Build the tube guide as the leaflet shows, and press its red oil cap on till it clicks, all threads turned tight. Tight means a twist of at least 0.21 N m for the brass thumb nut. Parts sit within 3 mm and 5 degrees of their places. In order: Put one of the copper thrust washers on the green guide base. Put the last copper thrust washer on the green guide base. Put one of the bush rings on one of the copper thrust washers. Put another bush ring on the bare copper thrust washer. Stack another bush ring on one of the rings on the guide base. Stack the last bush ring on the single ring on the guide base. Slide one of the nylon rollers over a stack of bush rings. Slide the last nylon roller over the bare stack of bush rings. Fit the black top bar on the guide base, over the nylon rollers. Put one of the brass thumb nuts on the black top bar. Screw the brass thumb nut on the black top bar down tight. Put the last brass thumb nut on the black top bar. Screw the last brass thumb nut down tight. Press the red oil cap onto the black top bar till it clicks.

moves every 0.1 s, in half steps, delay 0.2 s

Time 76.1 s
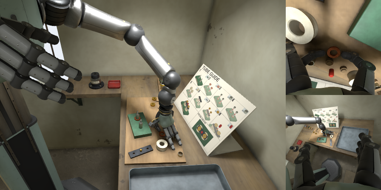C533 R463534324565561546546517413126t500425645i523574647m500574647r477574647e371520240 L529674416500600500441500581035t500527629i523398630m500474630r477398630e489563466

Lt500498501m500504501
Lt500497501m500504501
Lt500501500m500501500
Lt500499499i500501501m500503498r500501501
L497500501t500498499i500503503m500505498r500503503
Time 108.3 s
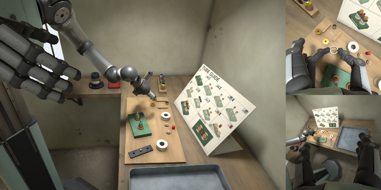C533 R463534324565561546546517413126t500425645i523574647m500574647r477574647e371520240 L509645455551578535557500418017t500520645i523421644m500485646r477418643e423584497

L467502465499516502500
L474502471497510501500t500493498m500511496
L475500473500510500500m500510497
L473500468500510500500t500496499i500498499m500506498r500497499e605438497
L478500477500508500500t500495499i500495497m500507498r500495498e588444490
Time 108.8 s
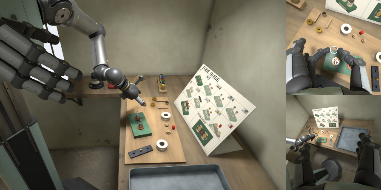C533 R463534324565561546546517413126t500425645i523574647m500574647r477574647e371520240 L500646445555579526542500409017t500520645i523422645m500485647r477422645e443568503

L478506481499506502500t500495498m500509496r500495498e562468484
L481506485499504502500t500493498i500498499m500510496r500498499e546484481
L482506492500504500500t500495498m500508497e537492482
L484506493t500496499i500498499m500506498r500498499e539496478
L482508487499502502500i500496498r500496498e541500473
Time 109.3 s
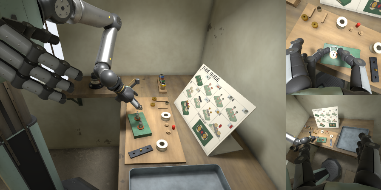C533 R463534324565561546546517413126t500425645i523574647m500574647r477574647e371520240 L496647441557579523538500407017t500520645i523418643m500485647r477418643e460558499

L485506489500504500500e542502471
Li500496498r500496498e532498477
L495500502
hold
hold
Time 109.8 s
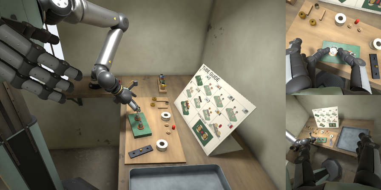C533 R463534324565561546546517413126t500425645i523574647m500574647r477574647e371520240 L495649439557579522536500407018t500520645i523413641m500484647r477413641e469557494

hold
hold
L494502495e515504487
L493508492e521508479
L496520494e502528486
